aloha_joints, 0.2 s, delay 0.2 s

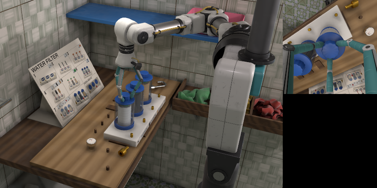R joints 72 70 -78 129 82 -89 29, 451 -309 974, 0 1 -100, 87 48 1, 36, tips 0 -23 198, 23 12 199, -22 12 199. Torso joints 429. Base. Camera -25 841 1702, 29 -82 -50, -93 -36 5
[1.255, 1.226, -1.358, 2.243, 1.431, -1.559, 0.500, 0.21, 0.000, -0.023, 0.198, 0.023, 0.012, 0.199, -0.022, 0.012, 0.199, 0.429, 0.000, 0.000, 0.000]

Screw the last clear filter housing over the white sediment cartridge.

[1.262, 1.225, -1.361, 2.238, 1.434, -1.558, 1.517, 0.13, 0.000, 0.003, 0.190, -0.014, -0.005, 0.184, 0.011, -0.007, 0.185, 0.428, 0.000, 0.000, 0.000]
